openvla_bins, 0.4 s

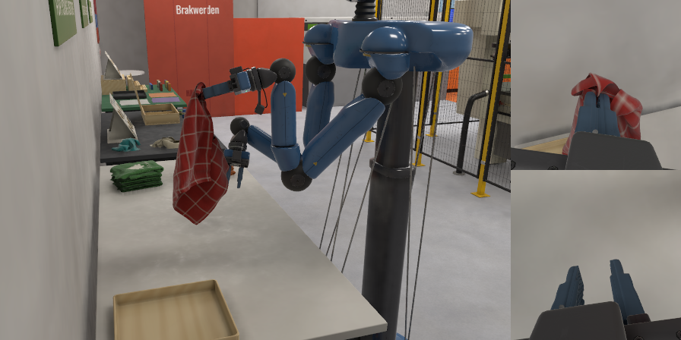R -81 51 1749, -11 96 -26, -99 -13 -7, 32. L -136 -222 1374, -96 27 1, -1 -7 100, 2. Base. Camera 800, 0 -95 -31

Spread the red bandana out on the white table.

128 123 125 77 145 115 79 128 128 128 128 128 128 4 128 128 128
